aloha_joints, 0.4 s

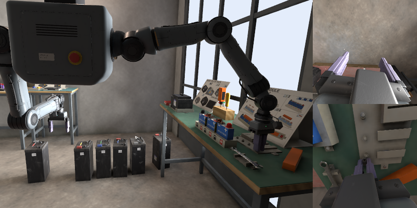R joints 25 108 -112 71 -5 35 67, -18 -811 844, 0 0 -100, 24 -97 0, 14. L joints 4 1 0 96 5 -100 -5, 454 259 751, 0 0 -100, 0 -100 0, 94. Torso joints 420. Base. Camera -770 -295 1175, 98 -7 -19, -6 -100 3
[0.066, 0.014, 0.004, 1.682, 0.079, -1.748, -0.083, 1.00, 0.438, 1.890, -1.951, 1.245, -0.091, 0.611, 1.161, 0.14, 0.420, 0.000, 0.000, 0.000]

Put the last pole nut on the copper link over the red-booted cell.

[0.068, 0.015, 0.005, 1.681, 0.079, -1.749, -0.084, 1.00, 0.284, 2.066, -1.749, 1.421, -0.154, 0.617, 0.976, 0.00, 0.420, 0.000, 0.000, 0.000]
